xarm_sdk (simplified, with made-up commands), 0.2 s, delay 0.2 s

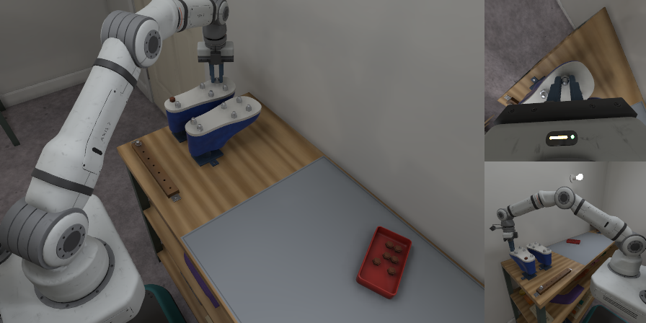R 658 372 155, 0 0 -100, 85 -53 0, 16. Base. Camera 148 -484 810, 40 55 -73, 82 -57 2
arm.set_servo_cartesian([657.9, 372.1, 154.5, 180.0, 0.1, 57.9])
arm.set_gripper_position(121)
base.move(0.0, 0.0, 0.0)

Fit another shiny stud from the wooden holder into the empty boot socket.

arm.set_servo_cartesian([658.1, 372.1, 153.8, 180.0, 0.1, 60.6])
arm.set_gripper_position(237)
base.move(0.1, 0.0, 0.0)
